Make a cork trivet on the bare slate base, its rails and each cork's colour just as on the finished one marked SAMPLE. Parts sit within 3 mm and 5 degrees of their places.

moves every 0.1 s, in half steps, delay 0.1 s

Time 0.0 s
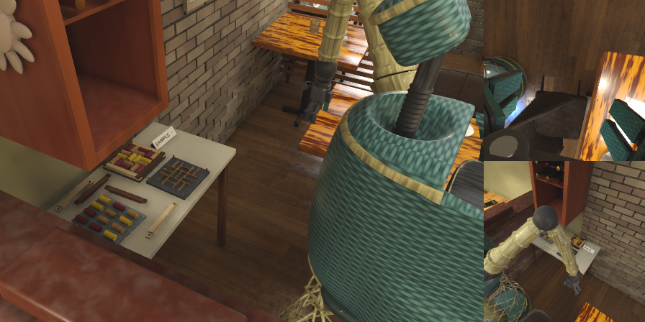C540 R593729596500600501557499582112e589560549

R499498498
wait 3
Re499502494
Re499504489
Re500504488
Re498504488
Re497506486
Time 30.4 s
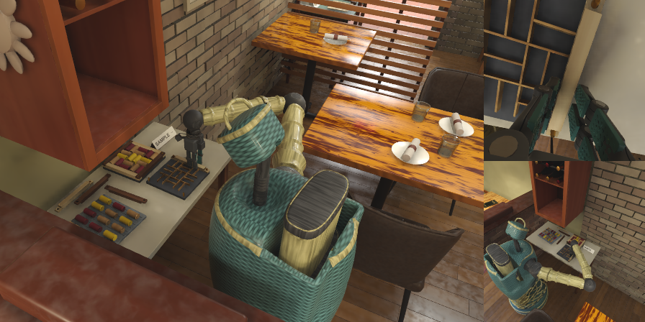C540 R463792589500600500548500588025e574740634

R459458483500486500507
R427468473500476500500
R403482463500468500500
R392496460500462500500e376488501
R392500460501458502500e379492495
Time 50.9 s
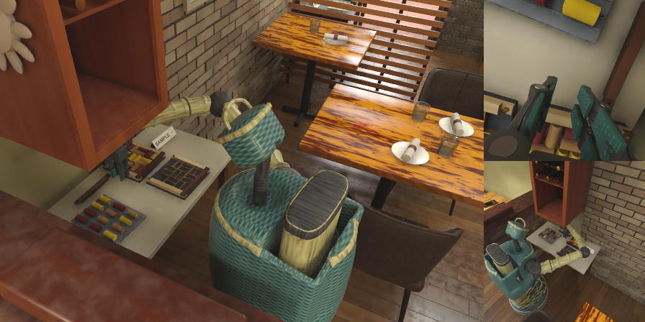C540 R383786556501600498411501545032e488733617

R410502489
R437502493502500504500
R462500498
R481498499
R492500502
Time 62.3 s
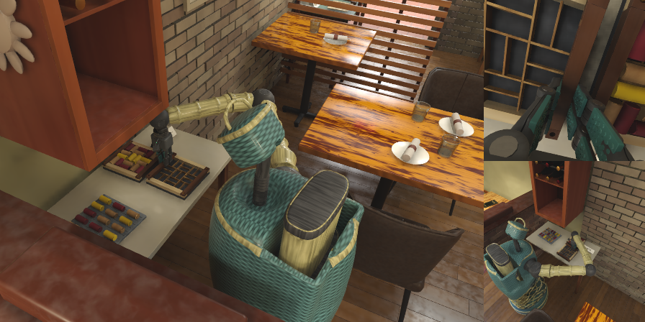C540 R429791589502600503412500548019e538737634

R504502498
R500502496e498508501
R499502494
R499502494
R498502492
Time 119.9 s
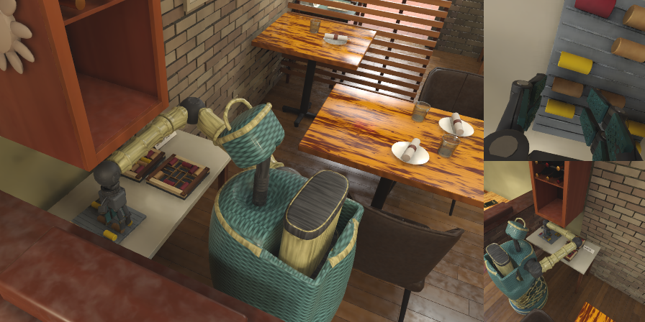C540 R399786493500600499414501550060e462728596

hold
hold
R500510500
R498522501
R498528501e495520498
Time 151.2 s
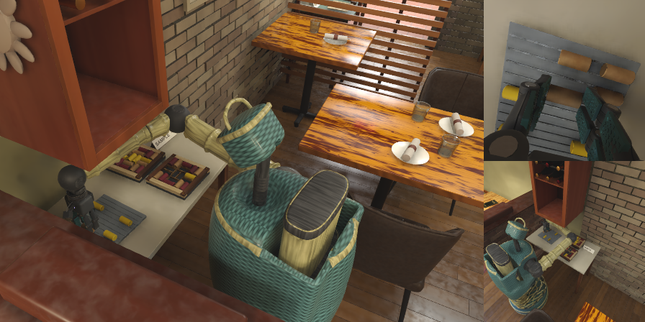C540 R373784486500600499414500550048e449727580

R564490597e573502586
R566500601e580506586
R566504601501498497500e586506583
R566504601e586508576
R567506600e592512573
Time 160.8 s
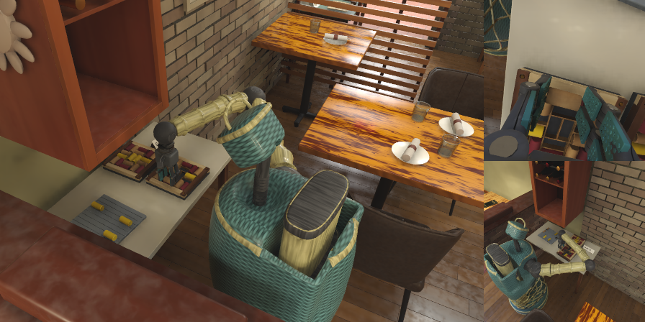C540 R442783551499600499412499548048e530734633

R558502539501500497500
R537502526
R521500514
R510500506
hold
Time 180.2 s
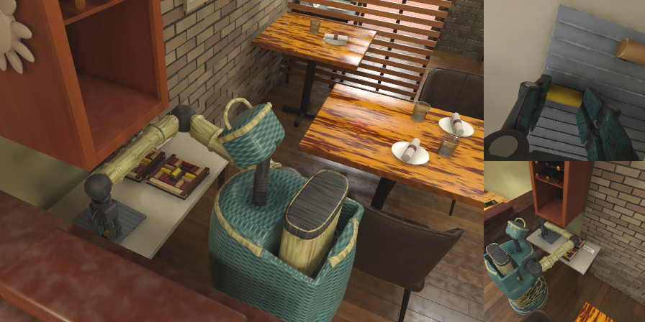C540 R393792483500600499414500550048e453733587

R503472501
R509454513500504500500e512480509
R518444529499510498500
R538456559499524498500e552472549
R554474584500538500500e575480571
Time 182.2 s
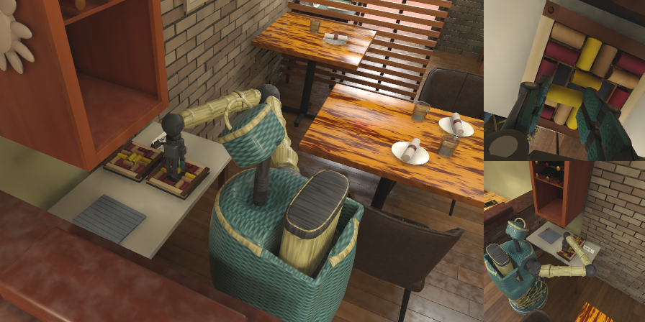C540 R446783565500600499542501591048e543731634

R514500522502510499500
R505500509
hold
R500500500
hold
R499502498
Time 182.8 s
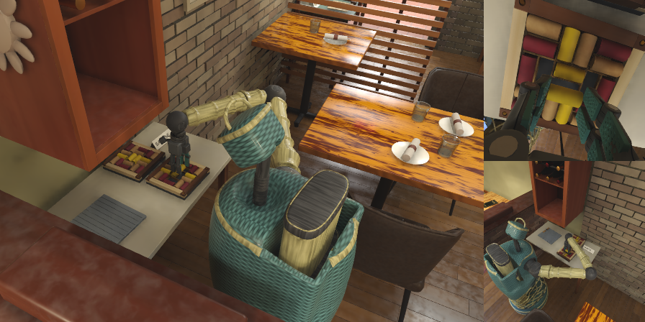C540 R449783570500600499548500588048e550732634

R499512498
R502522499
R502526499
R502522499
R499516498
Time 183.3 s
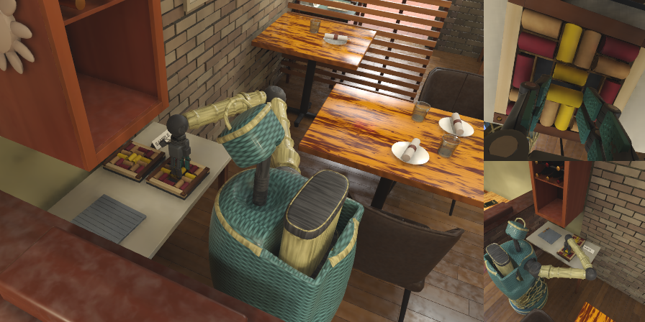C540 R449788570500600499548500588048e550733635

R499510498
R500506500
R500502500500500500510
R499500498500500500506
R499500498
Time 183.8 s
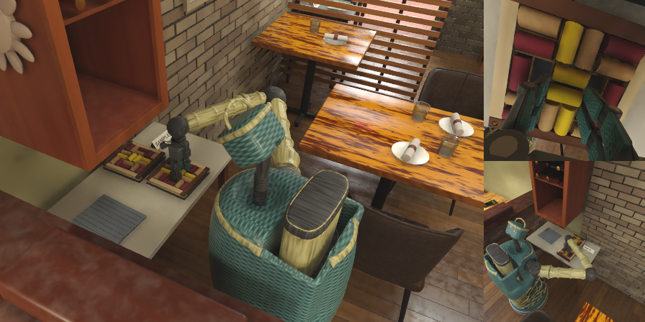C540 R449790570500600499548500588057e550734635

hold
R500498500
R499488498
R496476493500498500500e493496499
R481472476500490500500e470490498
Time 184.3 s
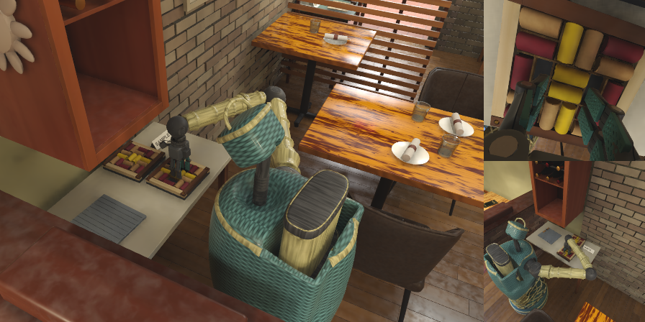C540 R449789570500600499548500588054e550733635

R461474457500482500505e438484495
R443484435500474500500e407482488
R431494419500466500500e386484482
R429500413500462500500e378488475
R427500414500462500500e383490472
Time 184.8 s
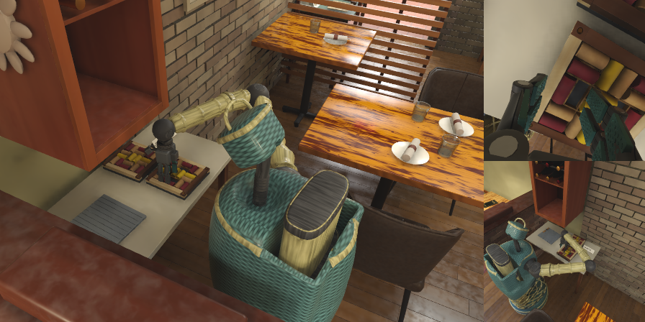C540 R435784554501600499527501596059e531730632

R427502414498460501500e383494463
R426504413498458501500e388496460
R427504414499458503500e391498454
R427502414499458503500e393502449
R427502414498458501500e395504443
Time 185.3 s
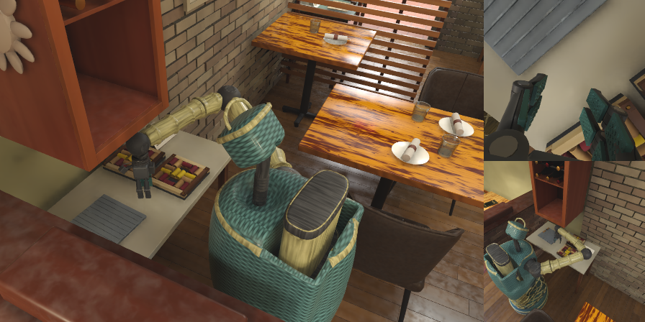C540 R416785531501600499488501599059e499727622

R427502414500456500500e400504440
R427504414501456502500e405506437
R427504414499456503500e409506433
R427502414499458503500e415506430
R428502416499458503500e421506429
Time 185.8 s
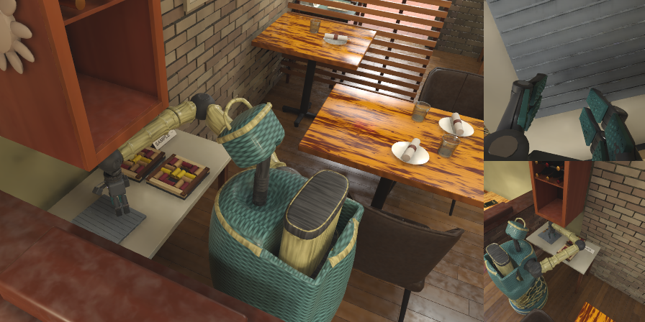C540 R396786508501600499449501586059e471728605

R425502415499460503500e423508424
R425504415499460503500e424510418
R428504416498462501500e430508417
R430502420499466503500e438506418
R441502432499474503500e451506429
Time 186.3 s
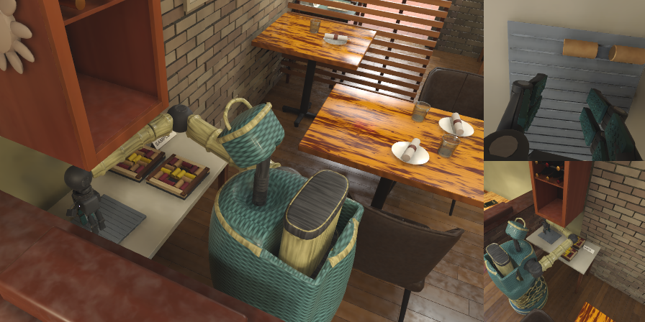C540 R376786485502600499422502562059e450730583

R454502448499480503500e463506443
R470500469499486503500e479502466
R482500483e487504480
R492500493501498502500
hold
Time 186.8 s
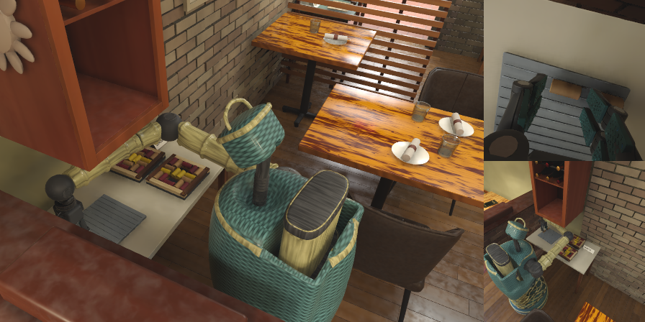C540 R366787474501600499414501550059e441732569

hold
R501498502498500501500
R500500500
R500510500
R502522499
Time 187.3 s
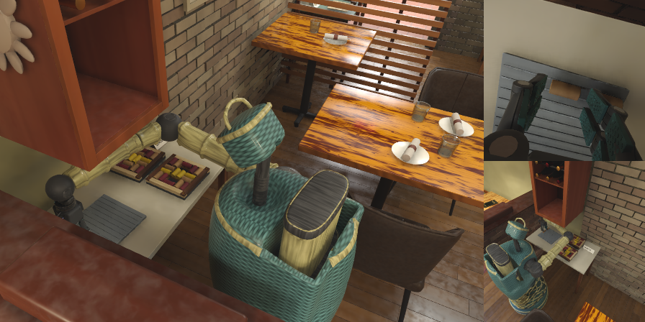C540 R366787474500600499413501550059e441732569

R502526499
R500522500
R500514500
R500508500500500500480
Re501506502
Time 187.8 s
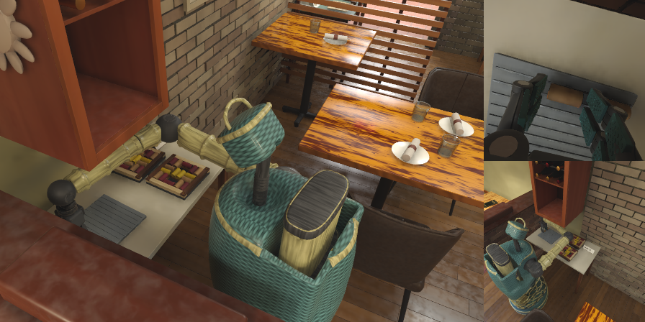C540 R366792474500600499413501550059e441734569

hold
hold
R502498499
R502488499
R501472502e503486501
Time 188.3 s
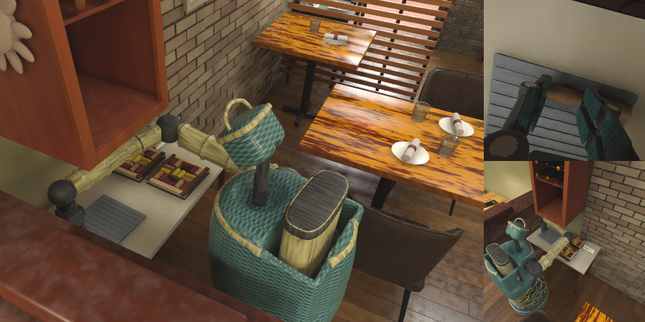C540 R367792474500600499414501550048e441734569

R507454510e506482506
R519444524e517476523
R540454549e537474553
R559472575e555482577
R569488590e563500587
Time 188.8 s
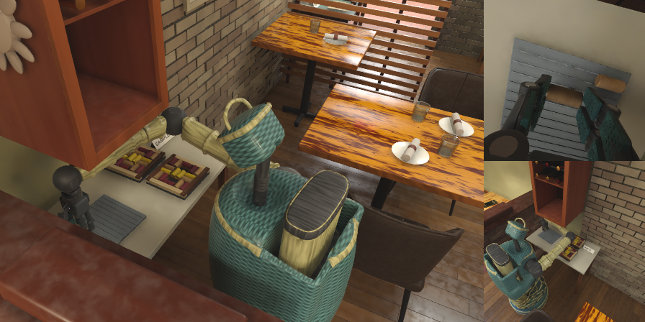C540 R373781481499600499414500550048e445729575

R572498591e567506587
R571504589e572506584
R572504591501498497500e578506583
R572504591e580508577
R571504589e585506574
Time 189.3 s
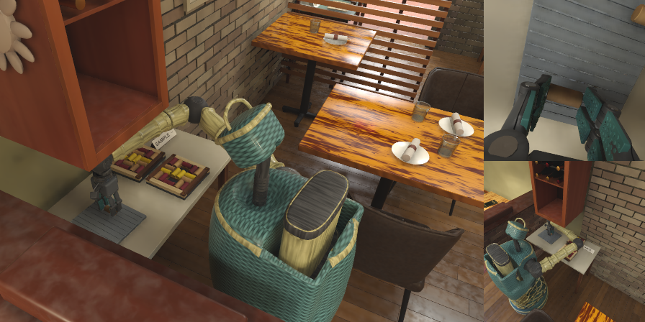C540 R392780506499600499413500549048e465729599

R571504589e591508572
R572504591e596508569
R572504591e598512563
R572504591e602512559
R572504591501498497500e606510554
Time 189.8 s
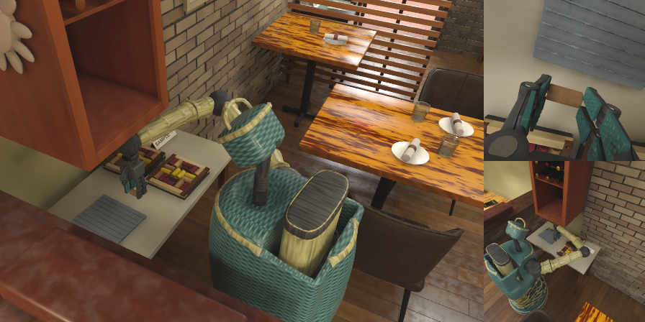C540 R411781530499600499413500549048e490732618

R571504589e608512549
R572504588e612514544
R571506589e614516539
R572504591e617514532
R572504591e618512525
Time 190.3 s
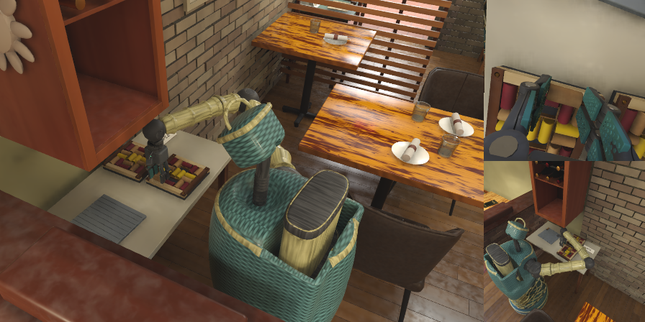C540 R431782555500600499413500549048e520735631

R571504589e614516518
R568504584e611514513
R557502572e595514508
R544500556500498500500
R528502535
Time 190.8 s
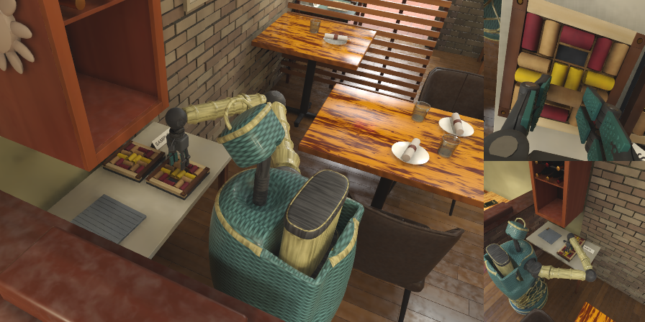C540 R448783577500600499413500548048e551739635

R515502519
R506500506
R501498502
hold
hold
R498512501
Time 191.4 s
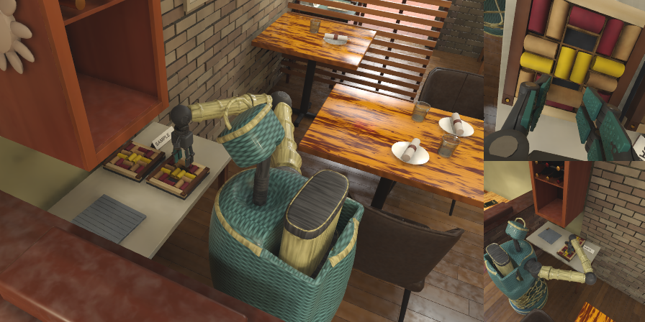C540 R451783581500600499412500548048e558740635

R498524501
R498528501
R498524501
R500516500
R499510498
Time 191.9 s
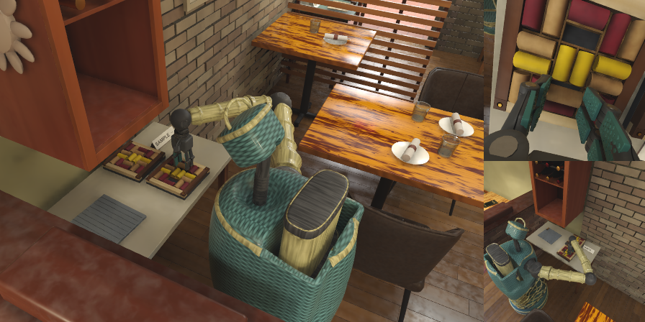C540 R451789581500600499412501548048e558741635

R499506498
R499504498499500498510
R500500500499500498506
hold
hold
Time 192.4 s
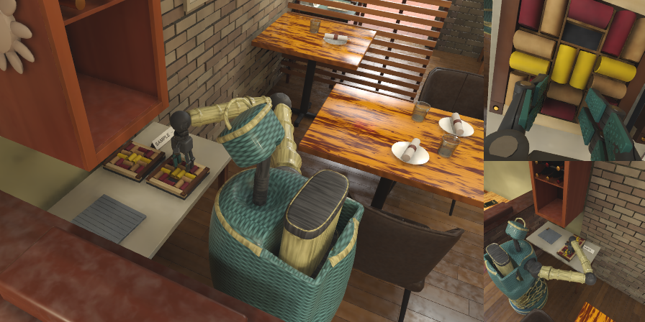C540 R451791581501600498412501548058e558742636

R501498497
R499488498e497500499
R495476496e491500500
R479472477
R458474456502500499505
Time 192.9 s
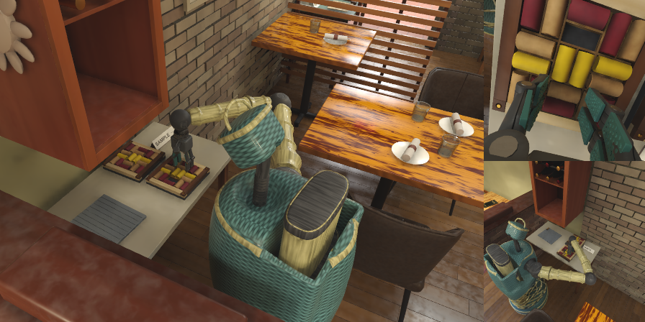C540 R450788581501600498412501548054e557742636

R436484437e405484496
R424492425e389488492
R419500421e383490485
R418500419499502503500e384492478
R418500419e385490471
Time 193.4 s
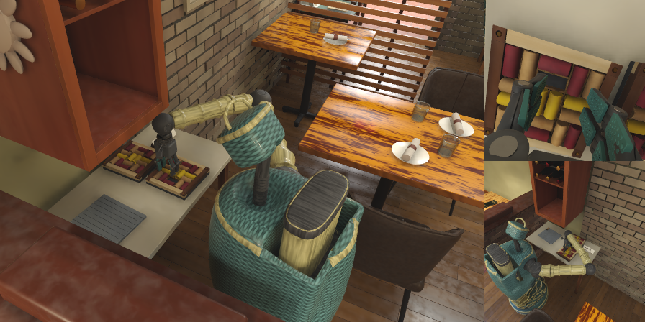C540 R434784564501600499412502548059e531738633

R419502421e386490466
R419504421e388494460
R419502421e392494456
R419502421e398494453
R418502419e399494447
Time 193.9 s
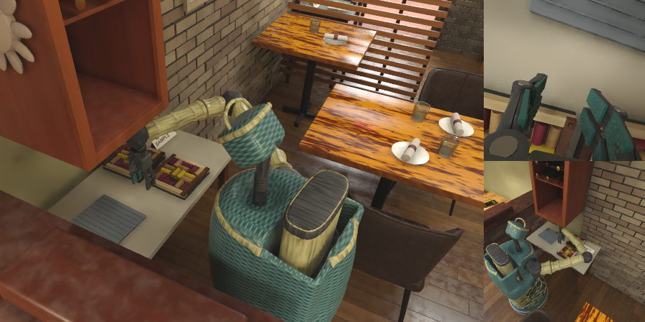C540 R412785543501600499413501549059e500735624

R418502419e401498442
R419502421501502502500e406500439
R420502423e410496435
R419502421e412496429
R419502421e418498428
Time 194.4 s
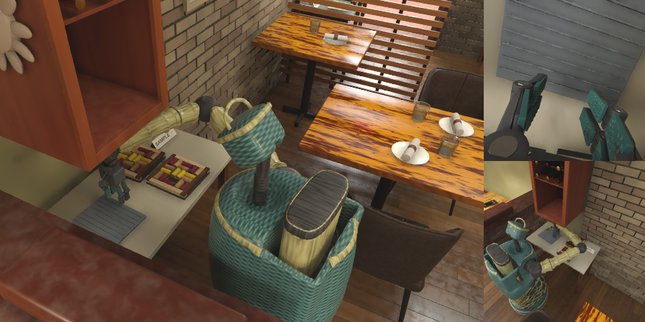C540 R389786521501600499413501550059e473734607

R419504421e420502423
R419504421e425498420
R419504421e427500414
R419502421e433500413
R421502424499502503500e440500414
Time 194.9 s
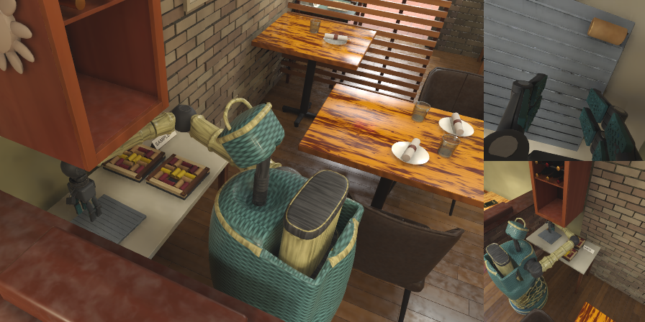C540 R367786499501600499413502550059e451733585

R433502438e450502424
R449500452e463502440
R466500471e476502460
R480500484
R492500493
